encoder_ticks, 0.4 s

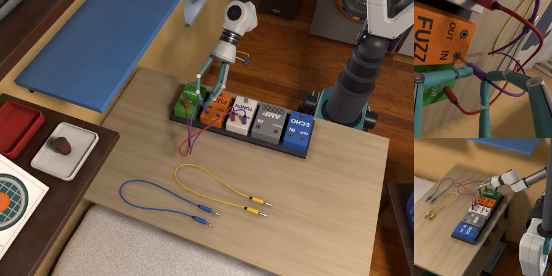R joints 44 106 -69 132 20 -34 83, 545 -500 909, 74 -11 -66, 65 -9 75, 18, tips 0 -24 200, 9 8 201, -7 8 202. Torso joints 281. Base. Camera 1217 -200 1842, -49 -22 -84, -37 93 -2
2545,3255,1268,3550,2273,1659,2994,18,0,-24,200,9,8,201,-7,8,202,281,0,0,2048

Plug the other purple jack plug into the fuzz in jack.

2548,3257,1254,3552,2256,1662,3006,3,0,-24,200,-2,6,198,4,5,198,281,0,0,2048
